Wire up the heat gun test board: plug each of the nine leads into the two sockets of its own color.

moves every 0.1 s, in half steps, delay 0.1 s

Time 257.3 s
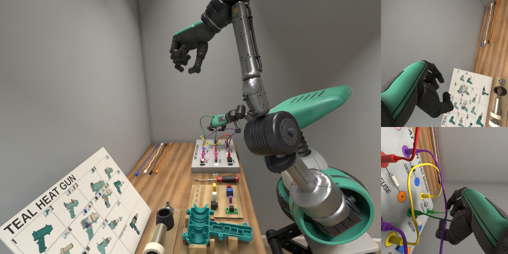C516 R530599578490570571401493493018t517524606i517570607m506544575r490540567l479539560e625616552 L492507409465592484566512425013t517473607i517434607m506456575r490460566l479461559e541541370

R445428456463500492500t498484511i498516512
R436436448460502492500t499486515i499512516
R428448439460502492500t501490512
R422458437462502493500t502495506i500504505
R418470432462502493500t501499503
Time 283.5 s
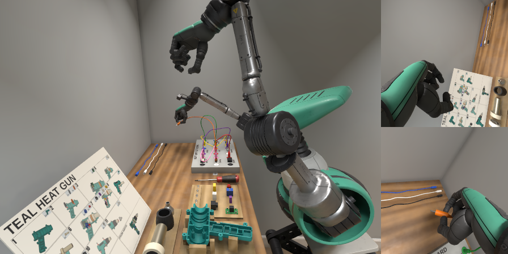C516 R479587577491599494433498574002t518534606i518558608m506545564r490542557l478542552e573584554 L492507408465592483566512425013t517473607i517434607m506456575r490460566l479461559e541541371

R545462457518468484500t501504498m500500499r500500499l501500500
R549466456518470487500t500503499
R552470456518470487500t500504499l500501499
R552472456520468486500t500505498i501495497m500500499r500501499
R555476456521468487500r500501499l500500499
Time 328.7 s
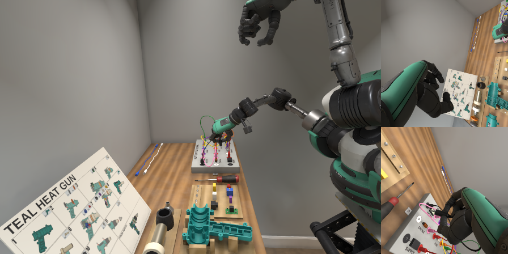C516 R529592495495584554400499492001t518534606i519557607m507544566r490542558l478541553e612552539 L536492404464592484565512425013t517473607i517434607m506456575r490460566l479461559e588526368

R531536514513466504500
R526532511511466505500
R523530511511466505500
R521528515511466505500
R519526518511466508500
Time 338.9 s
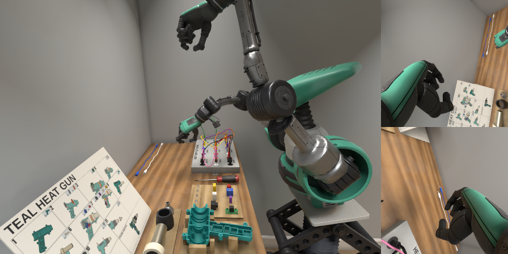C516 R484593505487592537406500466012t517528607i517566608m506544574r490540566l479539559e568555562 L496492429464592484565512425013t517473607i517434607m506456575r490460566l479461559e547527393

R439506514469518492500e480508489
R446508512467518493500
R449508512469518495500
R451512511469518495500
R452512512469518495500
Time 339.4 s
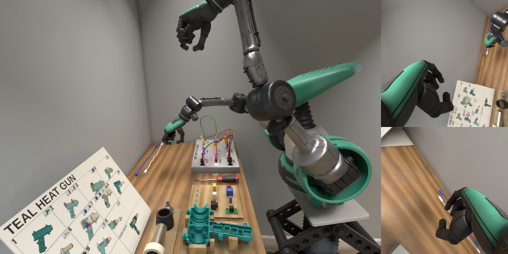C516 R470596507498599512402500482012t517528607i517566608m506544574r490540566l479539559e562558559 L496492429464592484565512425013t517473607i517434607m506456575r490460566l479461559e547526393

R455514512467518496500
R458516512469518498500
R458518512467518499500
R458522512469518500500
R458526515467518502500e492522500
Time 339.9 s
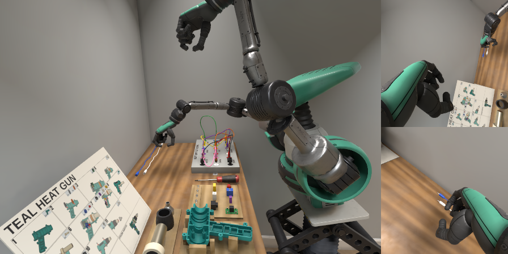C516 R459600509501599484400500498012t517528607i517566608m506544574r490540566l479539559e558564558 L496492429464592484565512425013t517473607i517434607m506456575r490460566l479461559e547526393

R458532515467518502500e490524499
R456536516467518502500e490528499
R452544515469518503500
R448554516470518505500
R441566518479512505500
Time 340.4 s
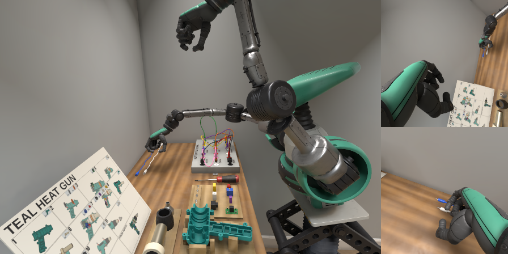C516 R448609512495591459401500512012t517528607i517566608m506544574r490540566l479539559e556570558 L496492429464592484565512425013t517473607i517434607m506456575r490460566l479461559e547527393

R442570519489506503500
R461548512
R485518504499502501500
hold
hold
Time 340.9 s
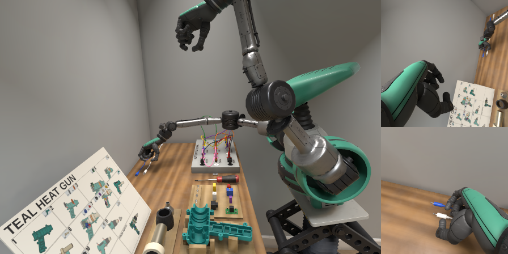C516 R438621514492587452401500517012t517528607i517566608m506544574r490540566l479539559e550578552 L496492429464592484565512425013t517473607i517434607m506456575r490460566l479461559e548526393

R487524502501494501500
R472550500500488500500
R470566499501488499500
R476558499500490500500
R486546500
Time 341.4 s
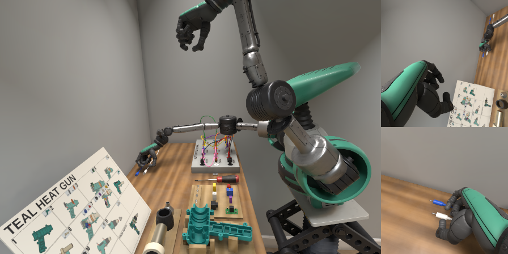C516 R433632514496588452400501509012t517528607i517566608m506544574r490540566l479539559e544585544 L495493429464592484566512425013t517473607i517434607m506456575r490460566l479461559e547527393

R496534501
R500516500501500501500
R501506501
hold
R500504500
Rt500500499
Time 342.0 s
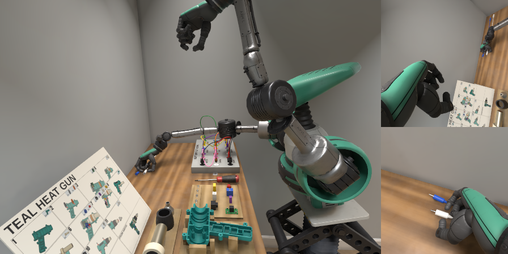C516 R433636514496588452400499508012t518528607i517566608m506544574r490540566l479539559e543588542 L496492429464592484565512425013t517473607i517434607m506456575r490460566l479461559e547527393

Rt500503500i500497500
Rt500505500i501495500
hold
Ri501495500
Ri500495500
Rt499502500i500495500
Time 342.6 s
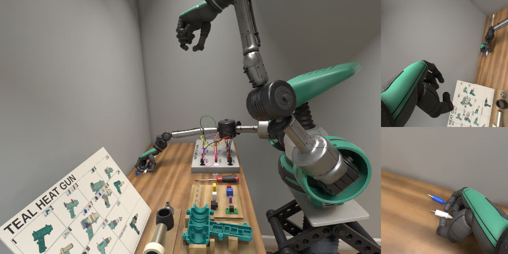C516 R433636514496588452400499508005t518532607i518562608m506544575r490540566l479539559e543588542 L496492429464592484565512425013t517473607i517434607m506456575r490460566l479461559e547527393

Rt499503500i500495500
Rt500503500i501494500
Rt500501499i500497499m500500499
Rt501504497i501494496m500500497r500501498l500501498
Rt501508496i502492495r500500497l500500497
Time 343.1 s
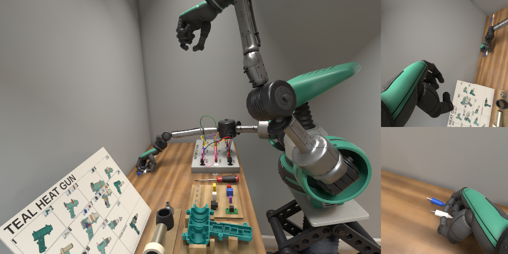C516 R432636514496588452400499508002t517534607i518557609m506544574r490540566l479539559e543588542 L496492429464592484565512425013t517473607i517434607m506456575r490460566l479461559e547527393

Rm500500497r500500497l501500497
R503502500m500500497r500500497l501501498
R501494499i500493496m500500497r500500497l501501498
R501486499m500500497r500500497l500500498
R501476499t500506498i500493497m500500497r500500497l500500498
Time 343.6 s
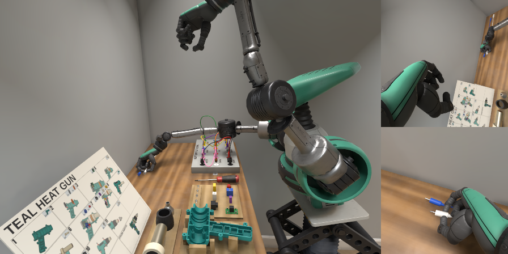C516 R433636514496588452400500508000t518535606i520557608m506544569r490540562l479540555e543588542 L496492429464592484565512425013t517473607i517434607m506456575r490460566l479461559e548527393

R501466501t501503498i501496498m500500497l500500498e500478503
R500454500t501503499m500500497r500501498l500501498e500472503
R500448500i501496498m500501499l500501499e500474503
R501466499r499502499e501486501
Rr499501500l500500501
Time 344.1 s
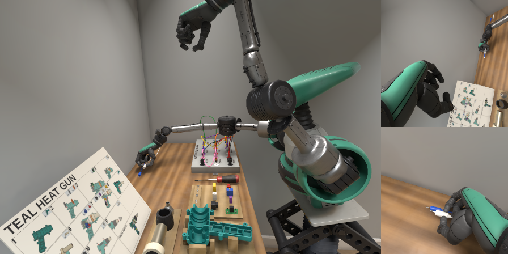C516 R433626514496588452400500508002t518534607i519557608m506544565r490541558l479541552e544582543 L496492429464592484565512425013t517473607i517434607m506456575r490460566l479461559e547526393

hold
hold
R500498500
hold
R511484480507500498500
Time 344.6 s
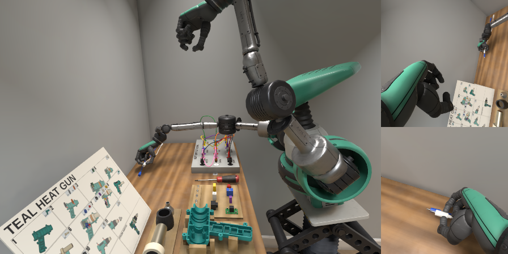C516 R433625514496588452400500508002t518534607i519557608m506545565r490542558l478541553e544582543 L496492429464592484565512425013t517473607i517434607m506456575r490460566l479461559e547526393

R532460447518502498500
R548442424530504498500t500504498
R555442423537506497500t500505498i500495498
R553450431540506497500i501494497m500500499r500501499l500500499e505424489
R550458440540506497500t501506497m500500498r500501498l500501498
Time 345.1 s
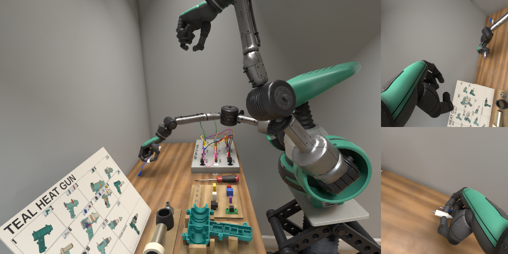C516 R443614500496597476401499511002t517534606i518556608m506545565r490542558l478541553e547567546 L496492429464592484565512425013t517473607i517434607m506456575r490460566l479461559e547526393

R549464450540506494500t501507497i501493497
R550470457540506494500t501508496i501493496
R552474464540506494500
R555476469540506494500
R560480475540506494500t501507497r500501499e499454460
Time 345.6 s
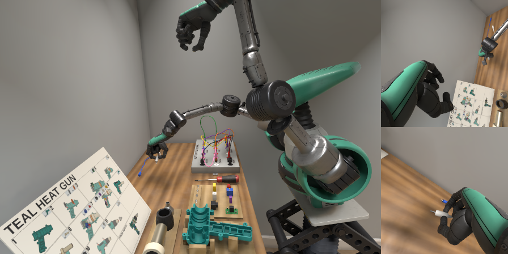C516 R457606491499599511401497516001t517534606i519556608m506545563r490543556l478542551e547554538 L496492429464592484565512425013t517473607i517434607m506456575r490460566l479461559e547526393

R562484479538508492500e502456460
R566490483539508491500e502462460
R571492488539506491500e502466463
R576494490539506491500
R580496492538506490500
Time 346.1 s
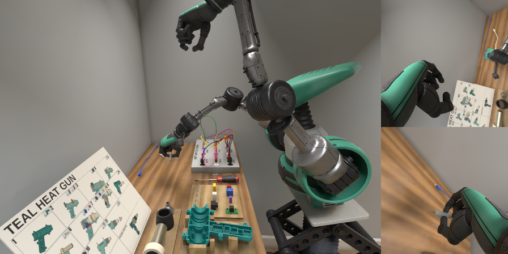C516 R474603489506590544402496521001t517534606i519556608m506545563r490543556l478542551e548544530 L496492429464592484565512425013t517473607i517434607m506456575r490460566l479461559e547526393

R589500494539508488500
R598502497539508488500e508472466
R606502497537508488500e512468467
R613504498532506490500e522458463
R616506501522504491500e525460477
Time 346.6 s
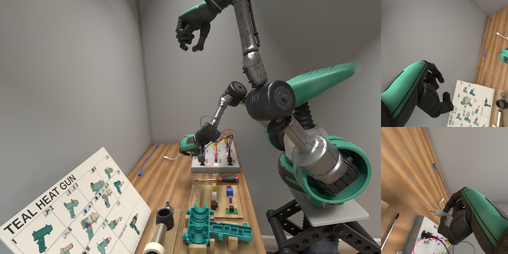C516 R499602489515571569403495526001t517534606i519556608m506545563r490543556l478542551e551536522 L496492429464592484566512425013t517473607i517434607m506456575r490460566l479461559e547526393

R616512510e532460492
R608524524e537464508
R594542544500502497500e529478525
R570548554e516498535
R542544555e508506538
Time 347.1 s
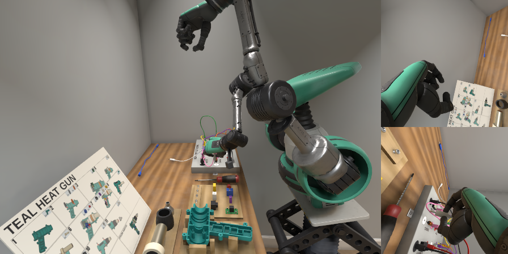C516 R524609498516567573404494526001t517534606i519556608m506545563r490543556l478542551e558529525 L496492429464592484565512425013t517473607i517434607m506456575r490460566l479461559e547526393

R519534552
R505526552t501505498i501495497m500501499
R498518557t501503499i501497498m500501500e511518552
R491508558i501496498m500500501r500499501l501499501e518516556
R491502547m500499502r500499502
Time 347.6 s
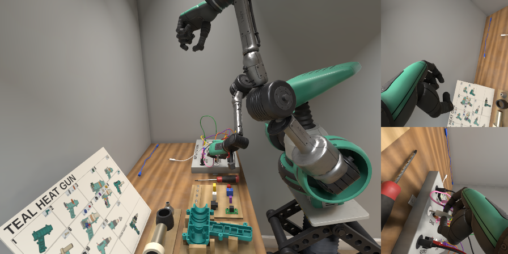C516 R526615510517567572404496527002t518534606i519557608m506545563r490543556l478542551e560532534 L496492429464592484565512425013t517473607i517434607m506456575r490460566l479461559e547527393

R493498524m500499502l501499502
Rt500504498
Rm500500501r500500501
hold
hold
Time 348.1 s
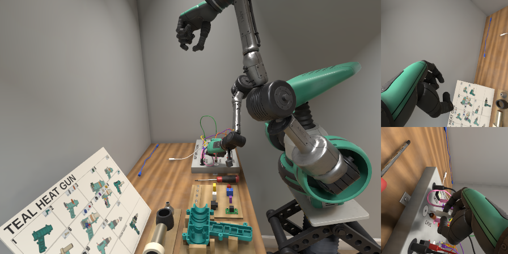C516 R525615515517567573404496527002t517534606i519557608m506544565r490542558l479541553e563533539 L496492429464592484565512425013t517473607i517434607m506456575r490460566l479461559e547526393

hold
R500502500
hold
R500500500
hold
hold
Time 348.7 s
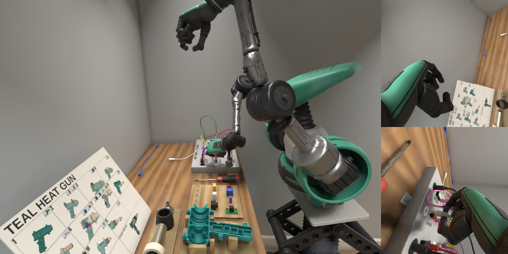C516 R525615515517567572404496527002t517534606i519557608m506544566r490542559l479541553e563533539 L496492429464592484565512425013t517473607i517434607m506456575r490460566l479461559e547526393

R501504501
R501510504
R501514504
R501512501
R501510501
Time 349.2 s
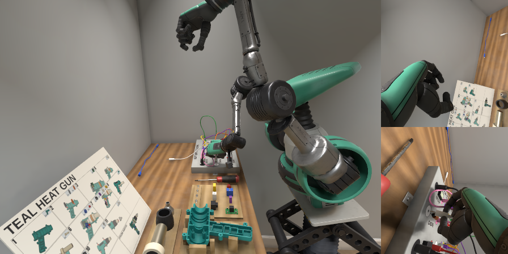C516 R525618515517567572404496527002t517534606i519557608m506544566r490542559l479541553e561534539 L496492429464592484565512425013t517473607i517434607m506456575r490460566l479461559e547527393

R501508499
R501504496
R500502492
R498500490
R498500490
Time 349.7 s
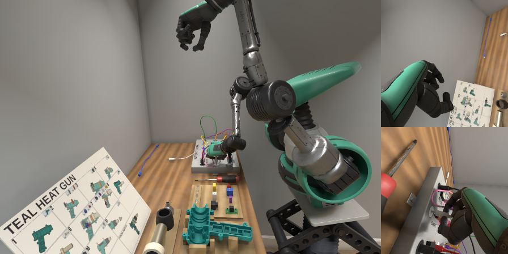C516 R525619514517567573404496527001t517534606i519557608m506544566r490542559l479541553e560534538 L496492429464592484565512425013t517473607i517434607m506456575r490460566l479461559e547526393

Ri501495498
R500502497t501505498i501494497m500500499r500500499l500501499
Rt501506498m500500498r500500498
Rt501507497i501493496r500501498l500501498
Ri501492496
